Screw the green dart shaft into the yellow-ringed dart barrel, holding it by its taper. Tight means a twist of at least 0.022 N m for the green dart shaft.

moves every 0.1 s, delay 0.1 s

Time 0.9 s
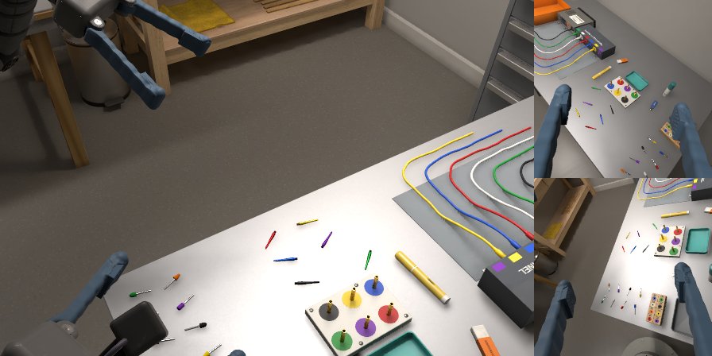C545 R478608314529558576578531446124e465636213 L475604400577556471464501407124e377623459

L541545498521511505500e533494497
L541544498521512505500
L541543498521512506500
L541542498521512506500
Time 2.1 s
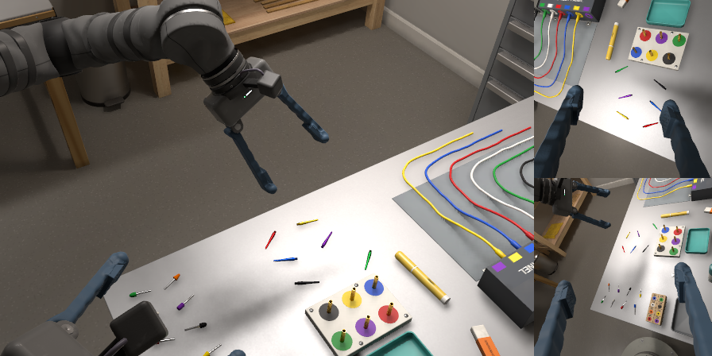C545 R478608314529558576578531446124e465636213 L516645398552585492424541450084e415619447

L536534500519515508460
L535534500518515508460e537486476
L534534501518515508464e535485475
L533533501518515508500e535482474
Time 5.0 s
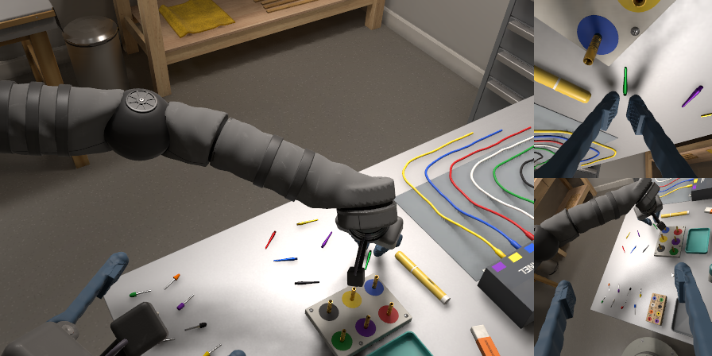C545 R478608314529557576579531447124e465636213 L549696400522589539412501548007e455616391

L501507500
L500506500
L500505500
L500504500
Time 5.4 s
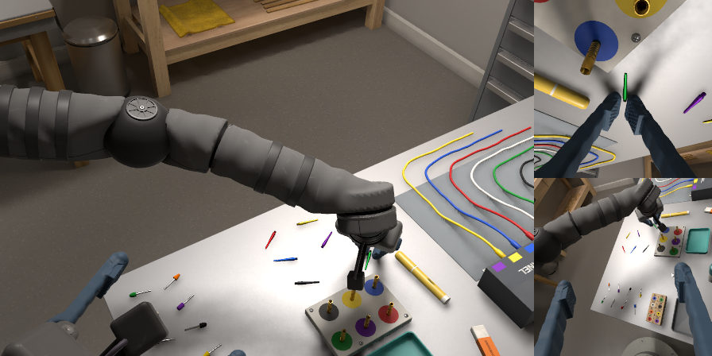C545 R478608314529557576579531447124e465636213 L549698401522589539412501547007e455618389

L500504500
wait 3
L500503500500500500503
L500503500500500500503
L500503500500500500497
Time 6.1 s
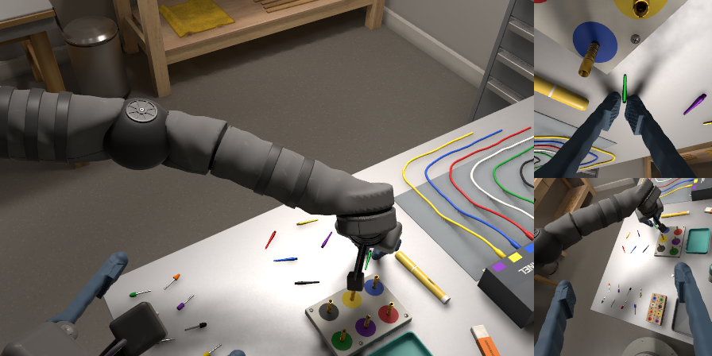C545 R478608314529557576579531447124e465636213 L549698401522589540412501547007e455618389

hold
L500503500500500500497
L500503499500500500500
hold
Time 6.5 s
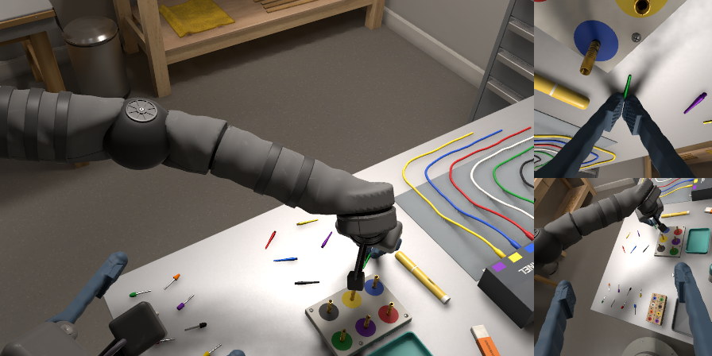C545 R478608314529557576579531447124e465636213 L549698401522589540412501547000e455618389

hold
hold
hold
hold
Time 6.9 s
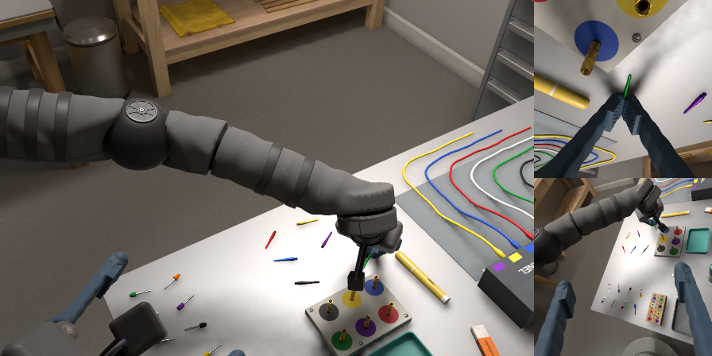C545 R478608314529557576579531447124e465636213 L549698401522589540412501547000e455618389

L499504499500503500500
L498503497500506500500
L495503495500511500500
L492503493500516501500
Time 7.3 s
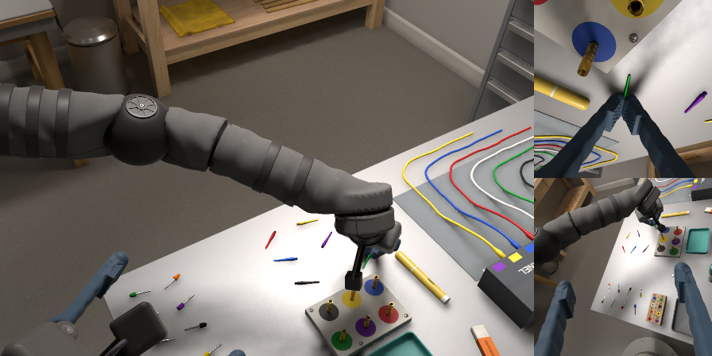C545 R478608314529557577579531447124e465636213 L549698400526589538416501554000e455617393

L488503491500521501500
L485504490499524501500
L482504489499524501500
L481504489499523501500
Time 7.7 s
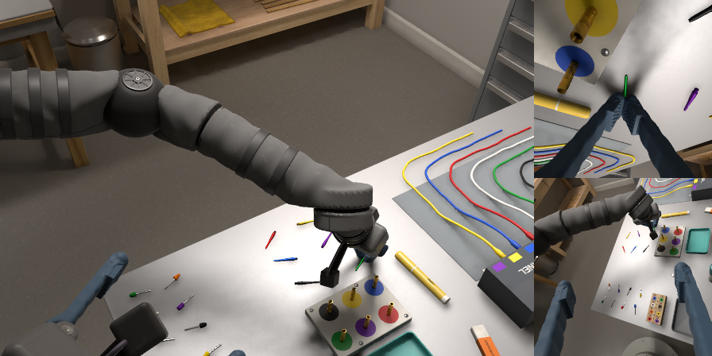C545 R478608314529557577579531447124e464636212 L545698397534589531431501573001e450615407

L481503491499520501500
L482503493499516501500
L484503494500512500500
L487503495500508500500
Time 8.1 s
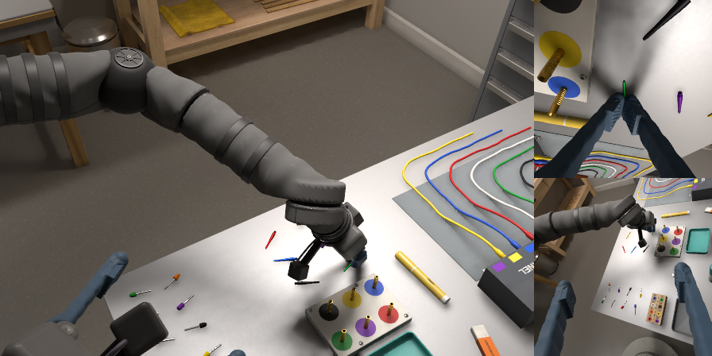C545 R478608314529557577579531447124e464636212 L540698394539589525445501584001e446614417

L492502497500504501504
L495502499500502501506
hold
hold
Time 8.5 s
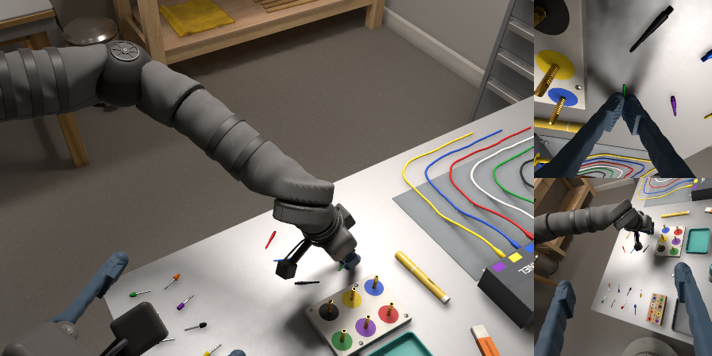C545 R478608314529557577579531447124e465636213 L538698394539589524447501585000e445613419

L499502500
hold
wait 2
L497502500
L495502500
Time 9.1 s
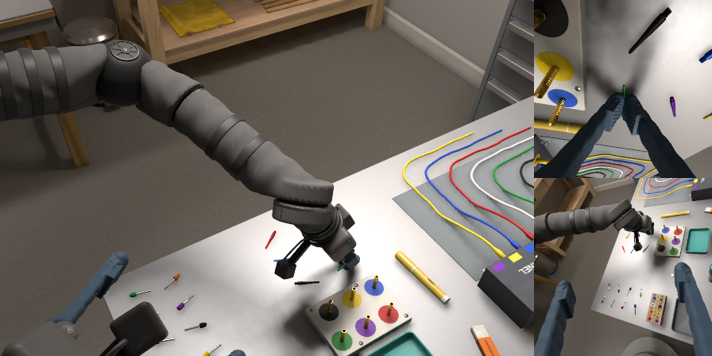C545 R478608314529557576579531447124e465636212 L538698394539589523447501585000e445613419

L492502500
L490502501
L490502501
L491502501
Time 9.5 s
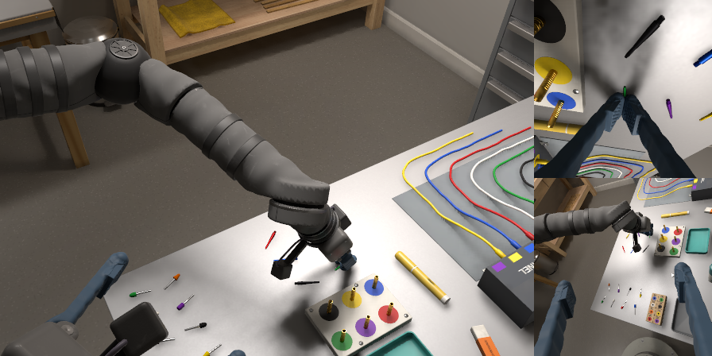C545 R478608314529557576579531447124e465636212 L536698394539589523447501585000e443613421

L494501500
hold
hold
hold
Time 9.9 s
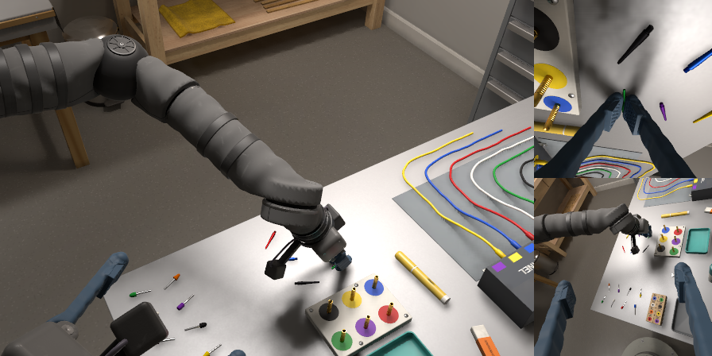C545 R478608314529557576579531447124e465636213 L534698394539589524448501585002e443613422

hold
L500500500500500500500
hold
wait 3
L501497501497498505522
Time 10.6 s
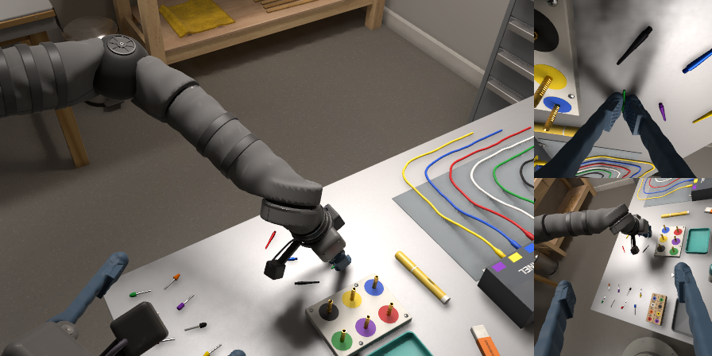C545 R478608314529557576579531447124e465636213 L534699394539589524448501585002e443613422

L501494501493497510500
L501491501489496515500
L501491500487495518500
L500492499486494520500
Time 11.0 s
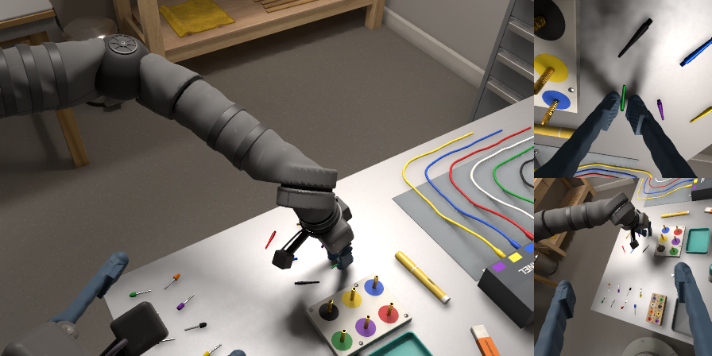C545 R478608314529557576578531446124e465636212 L534696395523596515443501582024e445611419

L500494499486494520500
L499497498486495519500
L499499498488496516500
L499500498492497511500
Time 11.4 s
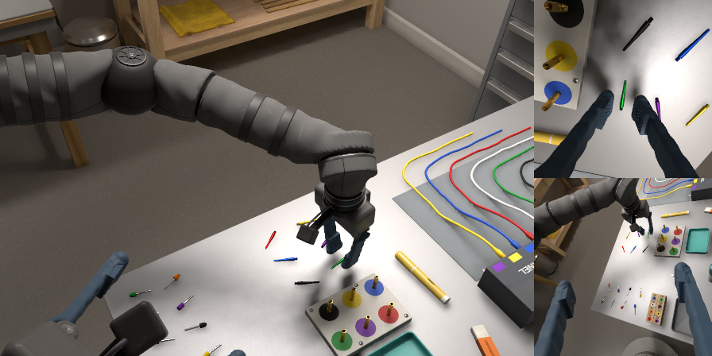C545 R478608314529558576578531446124e465636213 L534695394504600503439500579024e451611407

hold
hold
hold
L500500500500500500500
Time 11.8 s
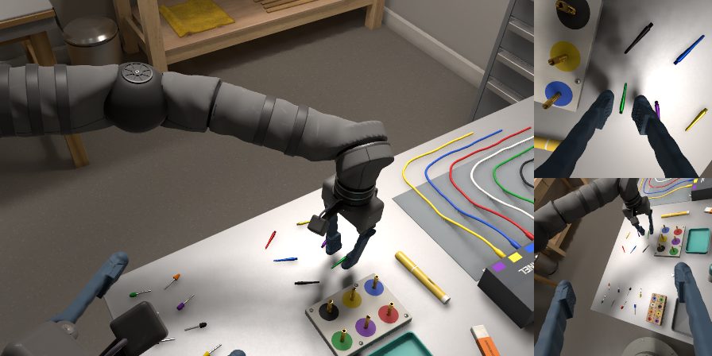C545 R478608314529557576579531446124e465636212 L534695394499600499438500578024e453612402

hold
L500500500500500500484
L501503501500499500500
L501506501
L501508501
L500508501500499500500
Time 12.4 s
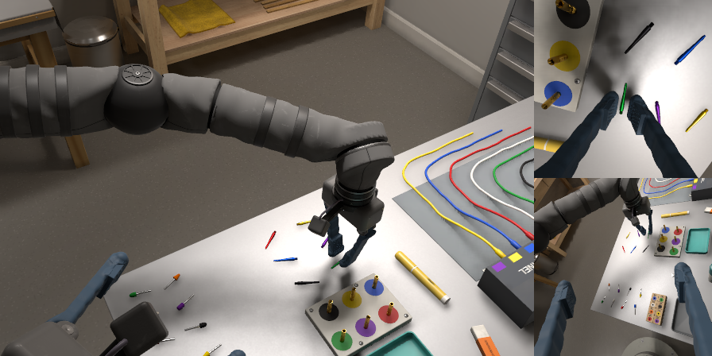C545 R478608314529557576579531447124e465636212 L534697394499600499437500578007e453613400

L500507500
L500507500
L500506499
L500505500
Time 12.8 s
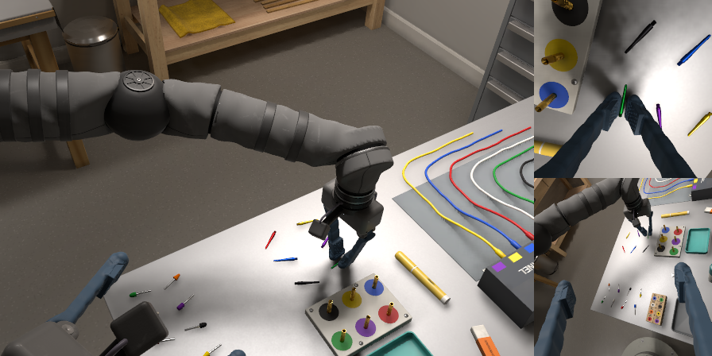C545 R478608314529557576579531447124e465636212 L534699394499600499437500577007e454614399

L500505500
L500504500
L500503500
hold
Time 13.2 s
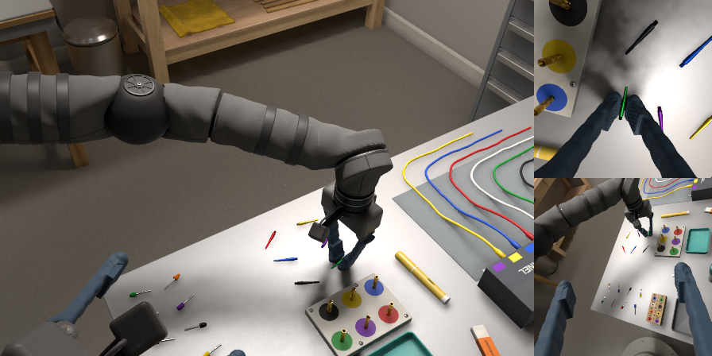C545 R478608314529557576579531447124e465636213 L534700394499600499437500577007e454615399

hold
L500503500500500500497
hold
hold
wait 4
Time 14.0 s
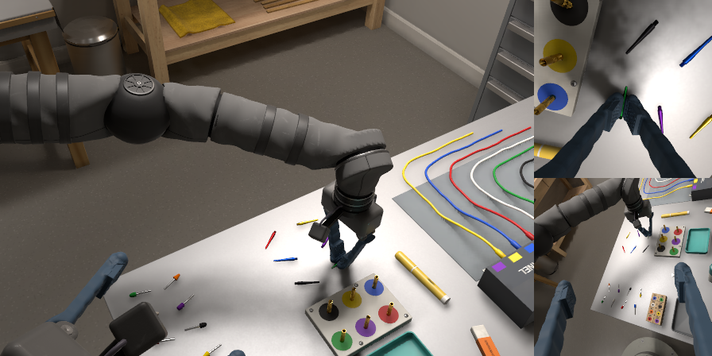C545 R478608314529557576579531447124e465636212 L534699394499600499437500577000e454614399

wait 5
L499503501499500500506
L499502501
hold
L499501500
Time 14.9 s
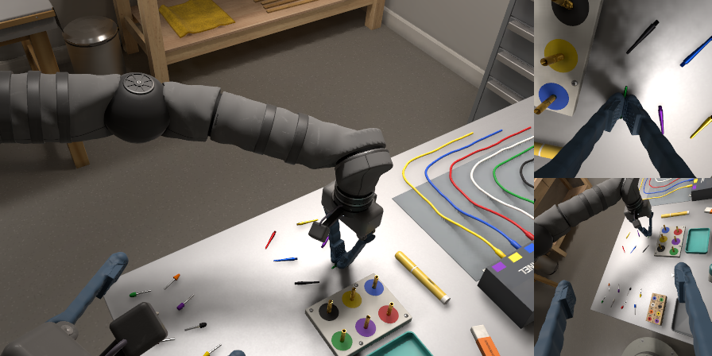C545 R478608314529557576579531447124e465636212 L534699394499600498437501577000e453614400

L499501500500500501506
hold
hold
L500501500
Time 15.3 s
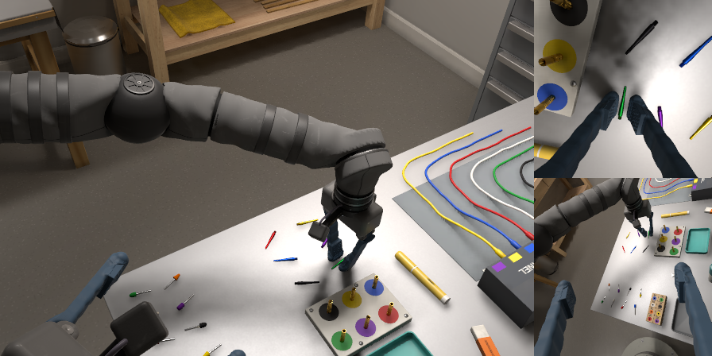C545 R478608314529557576579531447124e465636213 L534699394499600498437500577012e454614399

L500502500
L500503500
L500503500
hold
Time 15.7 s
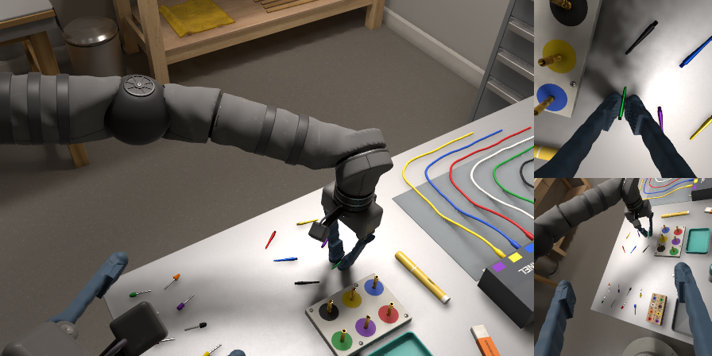C545 R478608314529557576579531447124e465636213 L534700394499600499437500577006e454615398

hold
L500503500500500500497
hold
hold
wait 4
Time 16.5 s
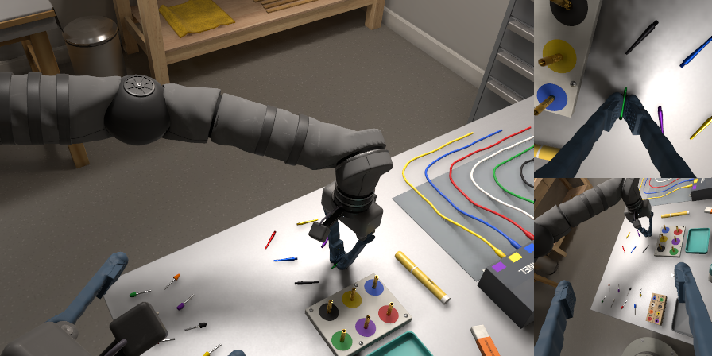C545 R478608314529557576579531447124e465636212 L534700394499600499437500577002e454615398

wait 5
L500502500500500500506
L500500500
hold
L500499500
L499502501500500500508
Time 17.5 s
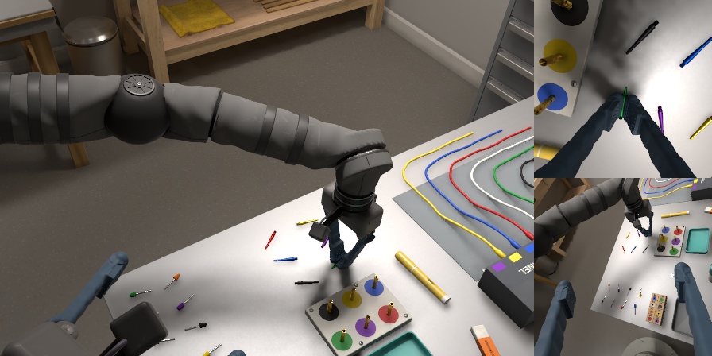C545 R478608314529557576579531447124e465636212 L534699394499600499437500577000e454614399

hold
L499502501
hold
L500502500
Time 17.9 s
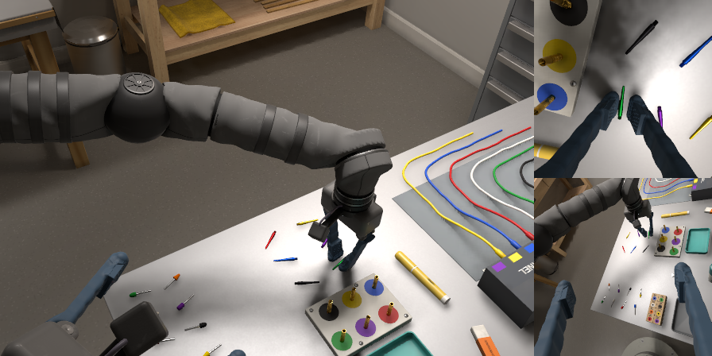C545 R478608314529557576579531447124e465636213 L534700394499600499437500577006e453614399

L500503500
hold
hold
L500503500
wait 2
L500503500500501500497
hold
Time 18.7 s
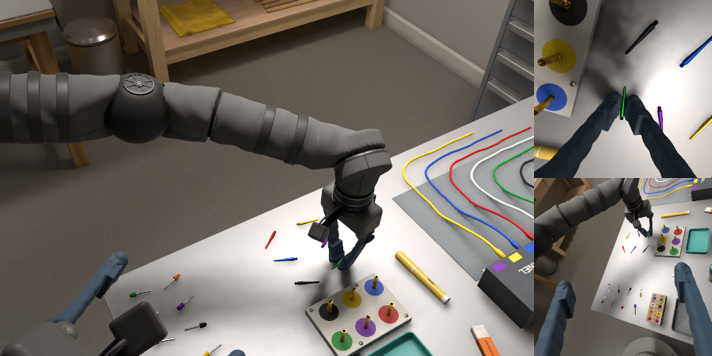C545 R478608314529557576579531447124e465636212 L534700394499600499437500577006e454615399

hold
hold
L500505499500500501506
hold
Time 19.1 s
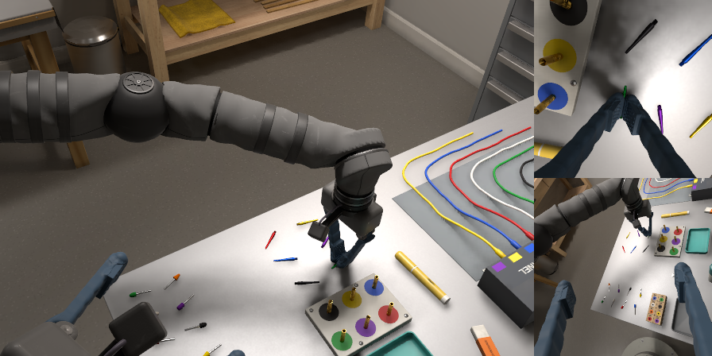C545 R478608314529557576579531447124e465636212 L534699394499600499437500578000e454614399

hold
L499505500
hold
hold
hold
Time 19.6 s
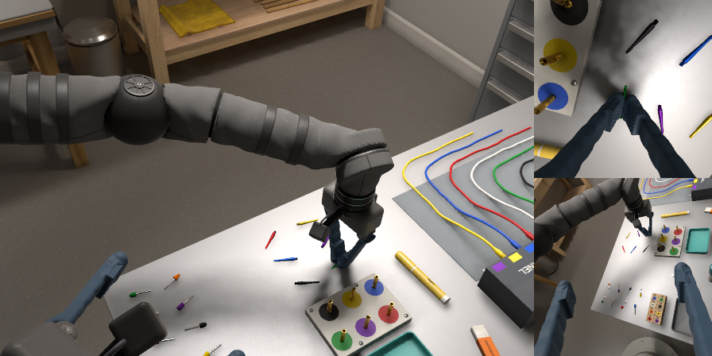C545 R478608314529557576579531447124e465636212 L534699394499600499437500577000e454614398

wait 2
L499503500499500500510
L499502500
hold
L499501500
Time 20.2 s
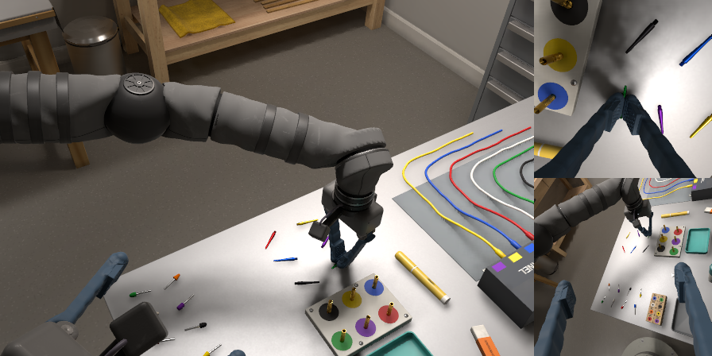C545 R478608314529557576579531447124e465636212 L534699394499600499437501578016e454614399

L499500500500500500492
hold
L500501500
hold
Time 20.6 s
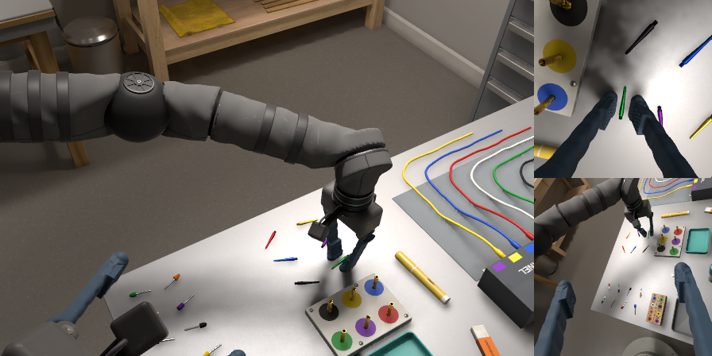C545 R478608314529557576579531447124e465636212 L534699394499600499437501577016e453614400

L500503500
L500503500
L500503500
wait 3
L500503500500500500497
hold
hold
